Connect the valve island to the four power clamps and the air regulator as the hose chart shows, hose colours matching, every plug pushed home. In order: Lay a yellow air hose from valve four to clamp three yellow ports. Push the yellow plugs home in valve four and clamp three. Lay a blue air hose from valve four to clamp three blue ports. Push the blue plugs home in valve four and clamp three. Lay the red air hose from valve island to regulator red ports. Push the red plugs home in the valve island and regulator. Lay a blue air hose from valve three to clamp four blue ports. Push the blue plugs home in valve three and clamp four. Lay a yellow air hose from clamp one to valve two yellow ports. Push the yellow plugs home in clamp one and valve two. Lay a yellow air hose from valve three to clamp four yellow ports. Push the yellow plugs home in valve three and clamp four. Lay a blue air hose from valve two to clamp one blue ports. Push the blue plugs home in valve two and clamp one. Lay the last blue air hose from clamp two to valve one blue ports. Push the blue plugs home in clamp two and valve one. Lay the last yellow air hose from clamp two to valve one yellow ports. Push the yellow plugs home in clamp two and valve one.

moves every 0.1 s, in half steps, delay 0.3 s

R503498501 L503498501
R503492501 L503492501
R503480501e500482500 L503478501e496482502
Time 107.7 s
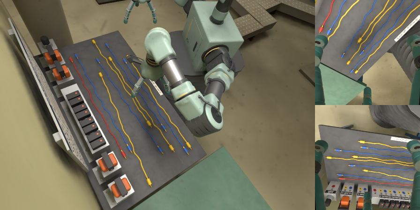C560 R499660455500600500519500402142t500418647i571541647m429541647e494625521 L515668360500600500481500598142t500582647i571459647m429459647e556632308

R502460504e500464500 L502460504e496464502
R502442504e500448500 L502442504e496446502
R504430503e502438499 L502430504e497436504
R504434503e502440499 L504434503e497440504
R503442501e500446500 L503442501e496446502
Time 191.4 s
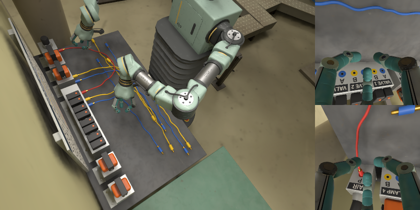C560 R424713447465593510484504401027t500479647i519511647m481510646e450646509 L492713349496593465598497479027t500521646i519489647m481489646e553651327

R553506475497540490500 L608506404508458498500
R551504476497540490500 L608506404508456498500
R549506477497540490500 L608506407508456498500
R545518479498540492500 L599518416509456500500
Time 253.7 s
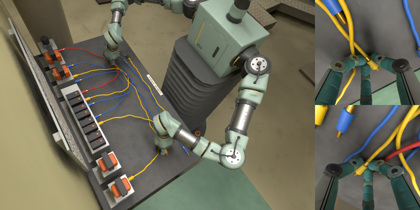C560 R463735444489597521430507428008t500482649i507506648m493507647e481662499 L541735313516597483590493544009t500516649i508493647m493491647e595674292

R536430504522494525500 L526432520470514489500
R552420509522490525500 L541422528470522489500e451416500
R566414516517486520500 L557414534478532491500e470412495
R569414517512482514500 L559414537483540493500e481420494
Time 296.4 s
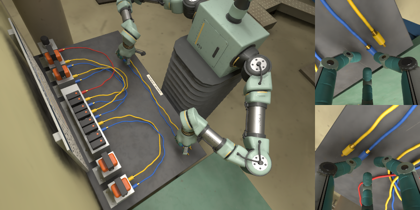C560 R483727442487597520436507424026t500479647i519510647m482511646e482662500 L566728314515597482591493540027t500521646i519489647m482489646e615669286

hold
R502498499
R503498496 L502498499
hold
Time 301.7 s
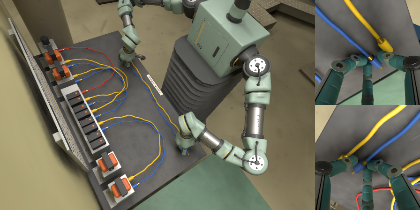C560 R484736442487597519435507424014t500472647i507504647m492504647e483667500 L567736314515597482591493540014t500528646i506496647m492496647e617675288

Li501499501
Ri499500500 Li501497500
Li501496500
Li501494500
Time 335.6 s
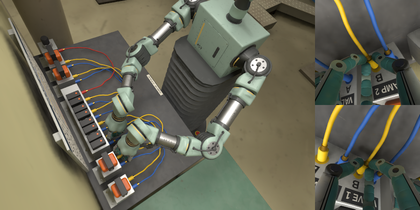C560 R478725324479596481557496418008t500483649i509506648m494507646e502675405 L491725302473596488551504414008t500518650i509495647m494493647e577680303

R504504507488492533500t500497497i510505499m486503500 L505502506474508524500t500502496i511495499m486496499
R506504508486490539500t500498500i503502501m492502501 L508504507470510529500t500501499i504498500m492497500
R505504506485490541500t500500501i499500501 L507504505468510530500t500501501i500500501m493498502
R505504506486490543500m498501501 L506506504466510531500t500500502i497501501m497499502
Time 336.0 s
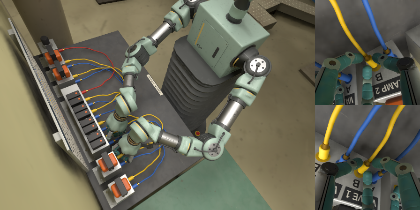C560 R477726324469592476559500419024t500480646i518510645m482509646e501679408 L491726302465592481549500413023t500519645i518490645m484491645e581683302

R505504504484490544500m503500500 L505506504467510532500m503501501
R505504504484488544500i499499500m504499500 L505504504467510532500m505501500
R503504505483488542500m504499500 L504504503467510532500
R503504505485488541500 L504504503466510531500
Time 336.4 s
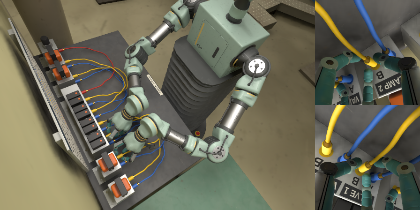C560 R477726324449580467563508423027t500480646i518511646m478511647e500685414 L492726301449579467544492411027t500520646i518489647m478489647e589689302

R500504504485490541500 L503504501466510531500
R498504505486490543500m501500500 L503504501466510531500
R499504503484490544500 L502504499467510532500
R499502503484490544500 L500502500467510532500
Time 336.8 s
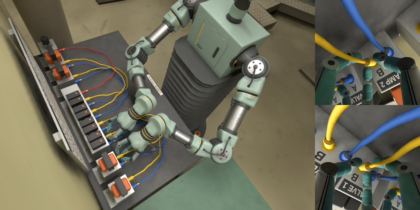C560 R477727324435562457565517426024t500480646i517510646m482510647e500690419 L491727301434562457542483411024t500520646i517490646m483490646e596695303

R499502503484490539500 L500502500468510530500
R500500504489492528500 L500500500477508521500
Lt500501500
hold
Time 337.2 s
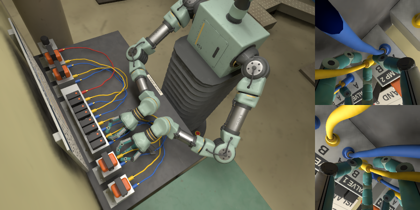C560 R476727324425544450564526427024t500480647i517510646m483510647e501693421 L491727300424544452541475412023t500519646i517490646m483490646e602699304

R501498502 L501498502
Lt500502501
R501498502498500501500
hold
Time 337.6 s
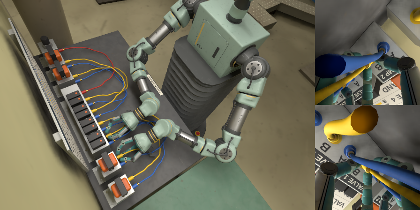C560 R476727324423535447563529428024t500480647i517510646m483510647e502695423 L491727300420534451540471413023t500519646i517490646m483490646e604702306

hold
hold
Rt500505500i496498500m504498500 Lt500495500i496503500m504502500
hold
Rt500505500i496498500m504497500 Lt500495500i496503500m504503500
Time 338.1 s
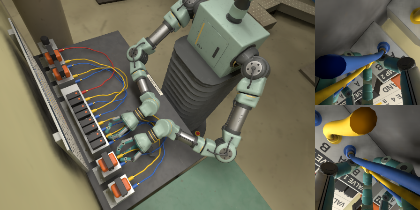C560 R476727324423534446563529428024t500480647i517510646m483510647e502695423 L491727300420534451540471413024t500520647i517490646m483490646e605702306

Rt500505500i496498500m505497500 Lt500495500i496503500m504503500
Rt500499500i496498500 Lt500495500i496502500m500501500
Rt500499500i496497500m501500500 Lt500500499i495502500m499500500
Rt500510495i489494494m511493493 Lt500495497i493504496m507504496
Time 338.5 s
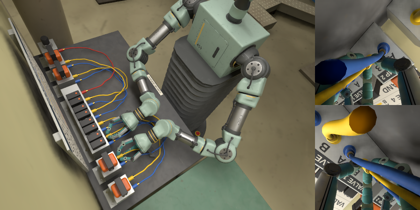C560 R476727324423534446563529428015t500485647i514508647m486508647e502695423 L491728300420535451540471413015t500515647i513493647m486492647e605702306

Rt500520490i479488485m522487485 Lt500485492i483510488m519511489
Rt500526484i472484476m530483476 Lt500481490i478513484m524514485
R502496504t500524485i473484478m529484477
R499496503 L499496503
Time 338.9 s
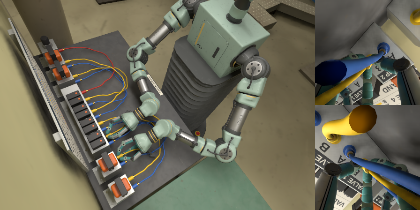C560 R476727324423534446563529428010t500486646i511506646m488506646e502695423 L491728300420534451540471413010t500513646i510494646m487492646e605702306

R495496498t500523486i475485479 L495496498t500482490m523514485
R488494495 L488494495t500481490i479512485
R482494491 L482494491t500480489i477513483m525515483
R478494489 L478494489t500478487i475515480m527517480
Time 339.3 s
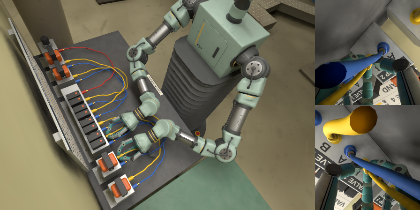C560 R475727324423534446563529428009t500487646i510506645m489507646e502695423 L491727300420534451540471413009t500512646i509495646m488492646e604702306

R476496488 L476494488t500476486i472516478m529518478
R476498488 L475496486
Ri474484480m527482479 L476498488t500477486m527519478
R479500490 L479500490
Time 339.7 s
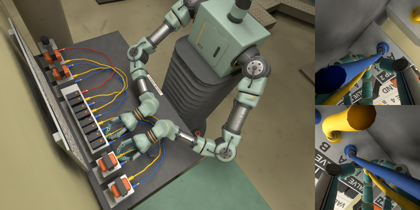C560 R474727323423535446563529428009t500488645i510506645m490507645e501694422 L490727299420535451540471413008t500511646i510495646m489491646e603701306

L482498491
hold
hold
R493498499 L492498497
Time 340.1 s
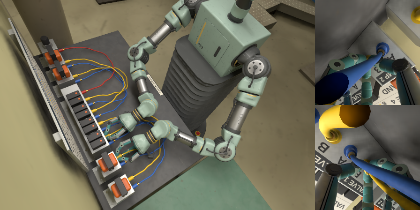C560 R473727323423534446563529428009t500488645i511506645m490507645e502693421 L489727299420535451540471413008t500511645i510495646m489491646e602701306

R500498504 L499498503
R504498507 L505498506
R506498508 L506498508
R506498508 L506498508
hold
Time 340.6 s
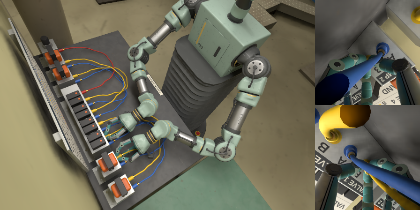C560 R474727323423534446563529428009t500488645i511506645m490507646e502694421 L489727299420534451540471413008t500511646i510495646m489491646e602701306

Rm528483477
hold
hold
Rt500512494i486491491m515490490 L503496505t500488494i485509491m516510491
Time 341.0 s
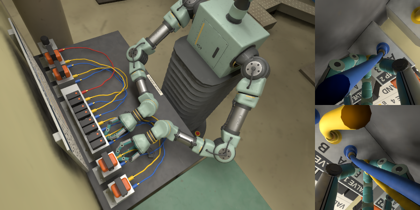C560 R474727323423534446563529428009t500488645i510506645m489507646e501695422 L489727299420534451540471413008t500511646i510495646m489491646e603702306

R503498505t500500499i499500500m500499500e495490496 Lt500500499i499500500m501500500
R502498504t500499500i501501500m499501500e495490494 L502496504t500501500i501499500m499499500
R499496503501500497500t500498500i502501500m498501500e496490493 L499496503t500502499i502499499m498499499
R501494502504502491500t500497499i503502499m498502499 L499494503506498495500t500503499i503498499m497498499
R504490503505504484500t500492500i507504500m493504500 L500490504514496488500t500508500i508495500m493497500
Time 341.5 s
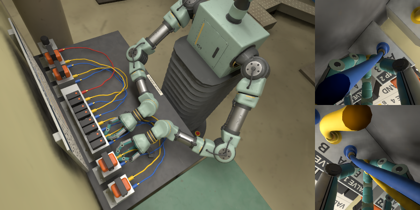C560 R474727323423534446563529428012t500486646i511507646m488508647e501695422 L490727299420534451540471413011t500513646i511494647m488491647e604702306

R508484503508506471500t500492501i508504501m492504500 L504484507522494482500t500510500i509495500m492497500
R512480505510508463500t500494501i506503501m494503500 L507480510530492476500t500507501m495499501
R514478506511508456500m497501500 L509478513535492471500m498500500
R515478508512508453500 L510476515537492468500t500502501
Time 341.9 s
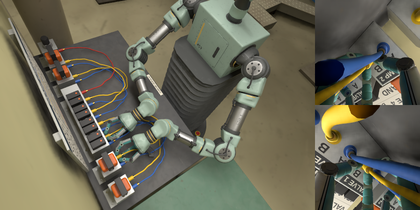C560 R474727323424540448564527428022t500480646i516510646m484511646e501693421 L490727299422539452540474412023t500519646i516491646m483488646e603701305

R515476508514510452500t500499500 L511476517537492468500
R516474510514512452500i501500500e494470476 L513474516537490468500
R515468517514516457500 L520468512535484471500
R515460526511522461500 L528460506531478473500
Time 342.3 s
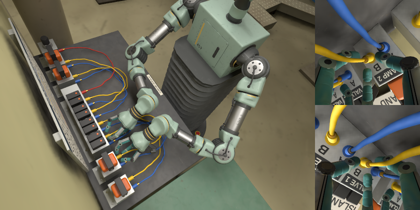C560 R476725324434560455565516426031t500476647i520512646m479512646e500691420 L491725301432560458541484410032t500524647i521488646m479488646e599696303

R515450537511528465500 L537452502528470475500
R514444545513534469500 L544444498526466476500
R515440551513536473500 L550440497521464476500
R516436554515536477500 L555434497518464478500
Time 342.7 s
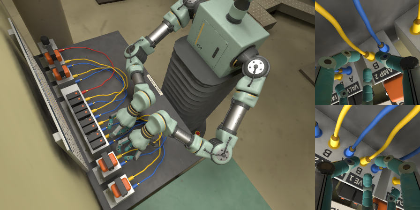C560 R479720327447577465560506420032t500476647i521512647m479512646e500687416 L495720302446577466548494413032t500524647i521488646m480488646e592691301

R523426562512530483500e483456488 L565426500511470481500
R533416569510522488500e446414509 L576416504505478484500
R542404578507514496500e416362529 L588406509499486489500
R546400586507510501500e410320539 L596402512496492493500
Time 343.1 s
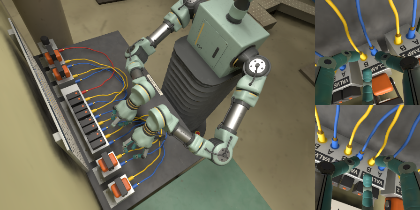C560 R482710336456588482543503410032t500476647i521512647m479512646e500683412 L505710302465588467565497424032t500524647i521488646m480488646e587680297

R546404591508508503500e428316539 L597404514495494496500
R544414586510506502500e451338536 L590412513495496496500
R530442563 L564438510
R515468535
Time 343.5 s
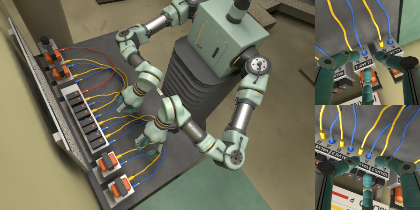C560 R488696346455589487538505408032t500476647i521512647m479512646e489665416 L517697302471589464569494428032t500524647i521488646m480488646e591669291

L513488503501498497500
hold
R500498504
hold
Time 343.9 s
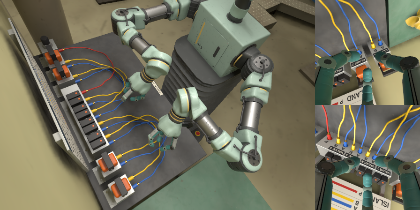C560 R493687356455589491536509407032t500476647i521512647m479512646e483644420 L527687303473588462570492429032t500524647i521488646m480488646e597655286

L503496505
hold
hold
hold
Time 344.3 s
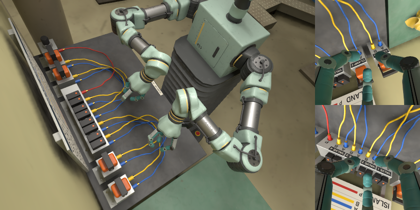C560 R493687356455589491536509407032t500476647i521512647m479512646e483643421 L527687303473589462571491430032t500524647i521488646m480488646e597655286

hold
hold
hold
R502496504
hold
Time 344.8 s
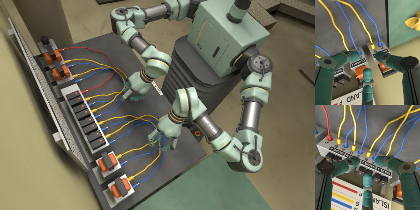C560 R493687356455589491536509407032t500476647i521512647m479512646e483643421 L527687303473589462571491430032t500524647i521488646m480488646e597655286

hold
hold
hold
hold
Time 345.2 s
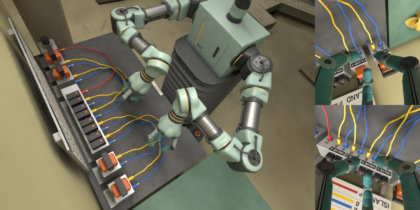C560 R493687356455589491536509407032t500476647i521512647m479512646e483643421 L527687303473589462571491430032t500524647i521488646m480488646e597655286

hold
hold
hold
hold
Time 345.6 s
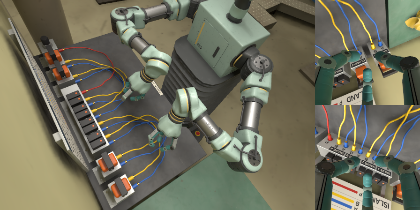C560 R493687356455589491536509407032t500476647i521512647m479512646e483643421 L527687303473589462571491430032t500524647i521488646m480488646e597655286

done
